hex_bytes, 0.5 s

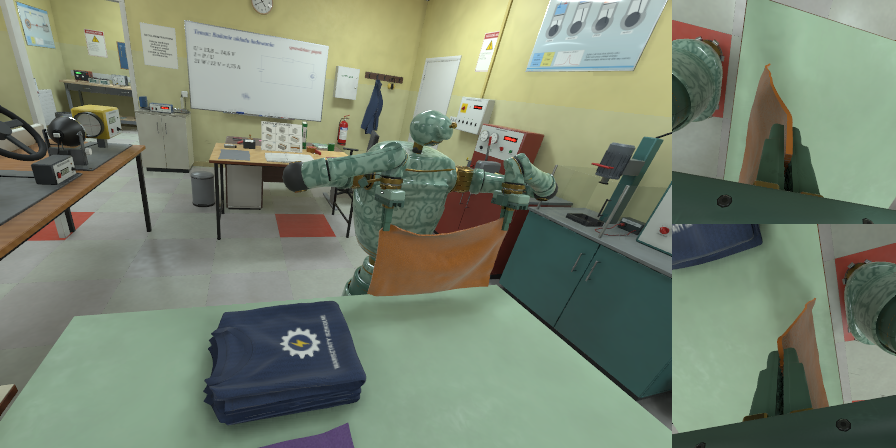R 202 372 839, 5 98 -17, -25 17 95, 3. L 643 371 956, 4 98 -17, 27 -18 -95, 3. Base. Camera 1459, 5 41 91, 99 -13 0

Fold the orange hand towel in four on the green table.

8406D7AF2800800800FF284B919AF5800800800FFF800800800
